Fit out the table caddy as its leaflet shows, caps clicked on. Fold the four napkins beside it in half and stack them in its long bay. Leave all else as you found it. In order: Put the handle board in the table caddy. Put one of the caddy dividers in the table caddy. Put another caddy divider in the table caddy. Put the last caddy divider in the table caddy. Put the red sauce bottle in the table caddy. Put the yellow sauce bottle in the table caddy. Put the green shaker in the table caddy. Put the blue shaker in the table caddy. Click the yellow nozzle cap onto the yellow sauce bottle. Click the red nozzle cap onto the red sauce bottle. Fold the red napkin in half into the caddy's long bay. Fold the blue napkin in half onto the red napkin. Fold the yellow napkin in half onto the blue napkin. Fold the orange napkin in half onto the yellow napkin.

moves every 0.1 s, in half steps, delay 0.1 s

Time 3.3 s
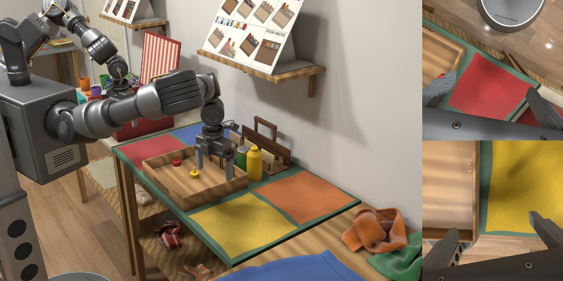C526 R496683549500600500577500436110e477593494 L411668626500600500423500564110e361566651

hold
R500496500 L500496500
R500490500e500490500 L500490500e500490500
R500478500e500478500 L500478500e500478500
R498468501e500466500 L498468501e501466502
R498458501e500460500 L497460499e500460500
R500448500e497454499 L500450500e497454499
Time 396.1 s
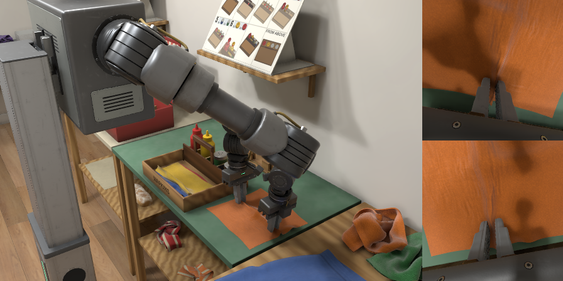C526 R540716519491598515584500555010e539615457 L518716557505600493416500445011e472609585

hold
R500506500500500500495 L496506497501500502495
R500506500500500500495 L496506497501500502495
hold
L499504498498500501495
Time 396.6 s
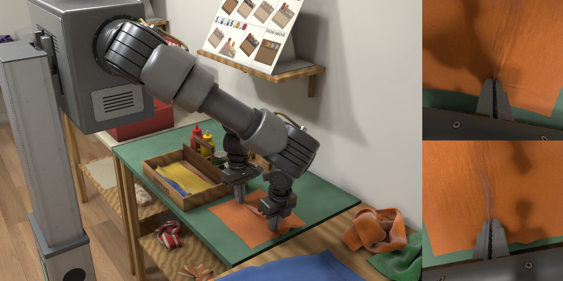C526 R540716519491598515584500555002e539615457 L518716557505600493416500445002e472609584

R499504498 L499506498
hold
R499506498
hold
L500504500
hold
L500506500
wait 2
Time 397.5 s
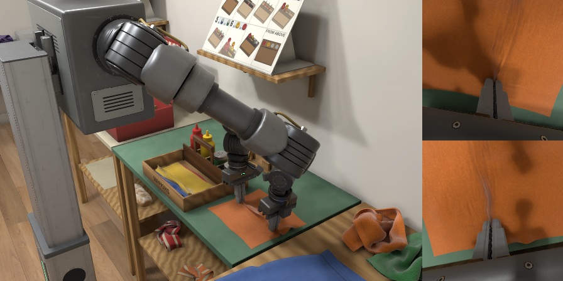C526 R540716519491598515584500555002e539615457 L518716557504600493416500445002e472609584

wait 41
R499504498498502501500 L500502500500502500500
R499502498 L500500500
R499496498 L500494500
R499490498 L500488500
R500486500 L499484498500502500500
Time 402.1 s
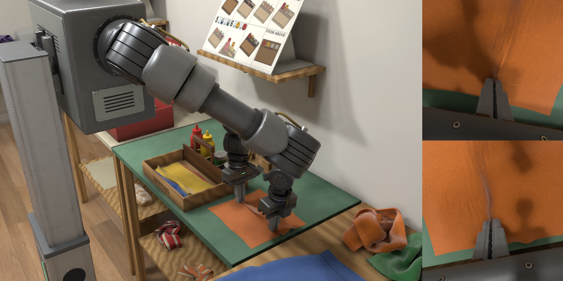C526 R540715518490599514584500554002e539614456 L518715557504600492416500446002e472608586

R498486501500502500500 L498486501
R498488501 L500488500
R500490500 L501490502
R501488502 L499486498
R500480500501500502500 L497480499
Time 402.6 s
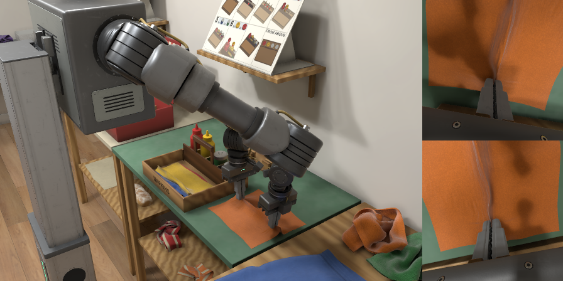C526 R540712519491599514585500553002e540613455 L518711557504600493415500447002e473606588

R499466498 L496468497
R498454496501500502500 L496454497
R496442500504500503500 L495442498
R496434500 L492434498
R492428498 L489430497
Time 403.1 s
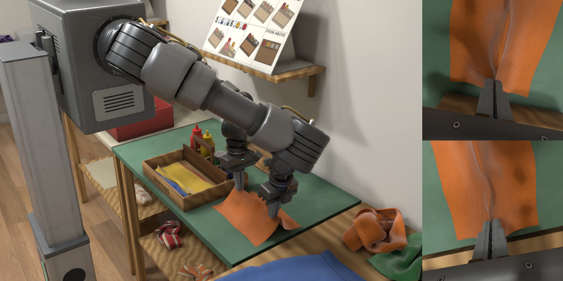C526 R539699518489598516585501553002e543607451 L517699556504600493415500447002e474599597

R489430497501500502500 L487430493
R486430496 L486430496
R486432496 L486432494
R486432496e520458494 L486432494
R485432497e524444498 L484432495
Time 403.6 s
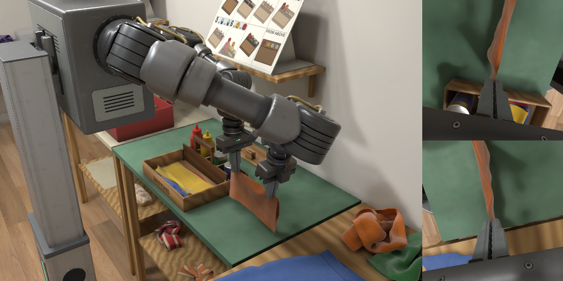C526 R536681517489598517585500553002e547599447 L513681555505600493415500447002e476589604

R480438501e523442506 L480438501500500500500e504458525
R477448512e520452516 L476448510e502450526
R469464523e514470531 L468464521e494462535
R461478537e511478546 L461478534
R455490547e509486559 L456490546
